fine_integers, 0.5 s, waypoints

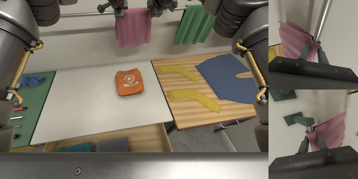R 865 -91 1320, 78 25 -57, -56 -10 -82, 30. L 836 79 1321, 82 3 -57, 56 10 82, 30. Base. Head 0 54. Camera 124 0 1553, 58 0 -81, 0 -100 0
86537,-9051,131951,-17703,14011,-6661,2986,83585,7946,132083,15346,17240,8391,2951,0,0,0,-5,9499

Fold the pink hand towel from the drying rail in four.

86508,-9040,131978,-17724,14026,-6639,2317,83500,8008,132120,15322,17234,8403,2070,1,0,-1,1,9495
